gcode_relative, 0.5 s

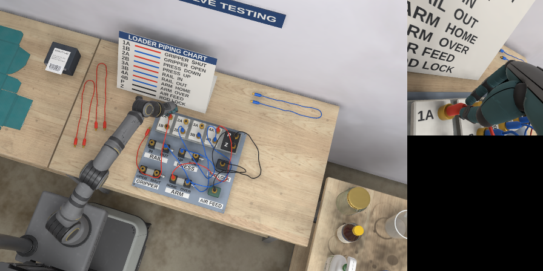R 633 -237 89, -7 -6 -100, 71 -70 0, 0, tips 12 30 105, 13 48 106, 5 37 62. Base. Camera 34 -540 1957, 28 7 -96, 30 -96 2

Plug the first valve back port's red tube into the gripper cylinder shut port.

G91 G1 X-19.4 Y33.9 Z48.4 A-6.1 B5.9 C10.7 S36.1
M100 (thumb) -0.3 -21.3 -0.3
M100 (index) 0.1 20.8 0.4
